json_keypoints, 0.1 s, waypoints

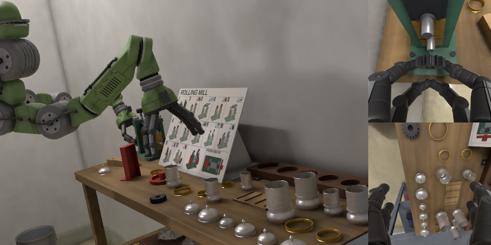R 380 -499 184, 14 -15 -98, 99 1 14, 126, tips 18 -74 147, 18 74 147, -18 74 147, -18 -74 147. L 612 273 54, 9 -57 -81, -99 0 -11, 37, tips 19 27 146, 18 -26 146, -18 -4 146, -18 7 146. Base. Camera -187 -1583 430, 48 86 -16, 85 -50 -17
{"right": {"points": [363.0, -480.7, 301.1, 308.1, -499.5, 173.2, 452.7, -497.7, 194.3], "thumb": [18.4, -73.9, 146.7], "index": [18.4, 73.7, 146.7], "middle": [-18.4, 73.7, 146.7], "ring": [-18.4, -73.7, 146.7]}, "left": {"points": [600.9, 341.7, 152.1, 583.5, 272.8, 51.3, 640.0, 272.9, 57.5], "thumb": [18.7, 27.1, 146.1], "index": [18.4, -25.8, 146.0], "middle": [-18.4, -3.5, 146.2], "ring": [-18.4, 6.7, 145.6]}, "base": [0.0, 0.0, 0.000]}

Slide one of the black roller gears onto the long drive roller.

{"right": {"points": [363.1, -481.4, 300.7, 307.9, -500.6, 172.9, 452.5, -498.6, 193.7], "index": [18.4, 73.6, 146.7], "middle": [-18.4, 73.6, 146.7], "ring": [-18.4, -73.6, 146.7]}, "left": {"points": [600.1, 332.3, 152.5, 590.5, 263.8, 52.1, 632.4, 263.9, 56.9], "thumb": [18.7, 12.0, 141.4], "index": [18.4, -4.3, 138.3], "middle": [-18.4, 17.1, 134.1], "ring": [-18.4, -12.4, 134.6]}, "base": [-0.1, -0.1, 0.000]}
